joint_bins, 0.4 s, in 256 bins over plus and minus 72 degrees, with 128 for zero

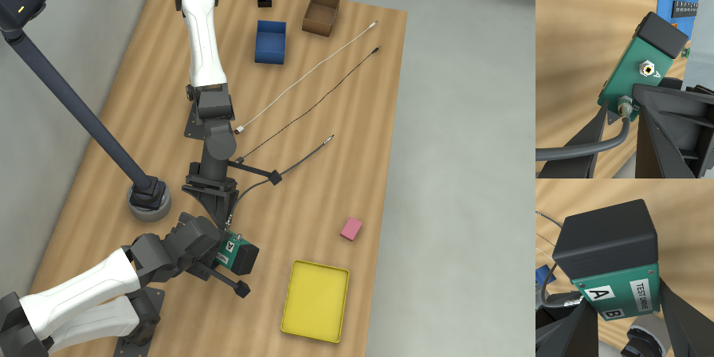R joints 44 -47 141 52 70 -116, 211 -127 954, 15 61 -78, -20 -76 -62, 60. L joints 68 -14 133 11 73 -115, 204 -77 970, 2 -79 -62, -19 -61 77, 32. Camera 351 -604 2168, -6 48 -88, 98 20 4

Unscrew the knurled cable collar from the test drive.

128 128 128 128 128 128 169 127 127 128 128 128 129 93
